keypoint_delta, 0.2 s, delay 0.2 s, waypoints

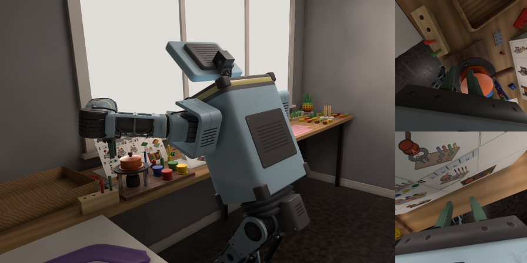R 126 481 1759, 0 100 0, 86 0 50, 40. L -400 385 1286, 1 100 1, -3 -1 100, 27. Base. Camera 584, -1 22 97, 100 4 0

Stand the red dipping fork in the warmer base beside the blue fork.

R499501500502500499502500499 L475517414496501497502501498 B500500500
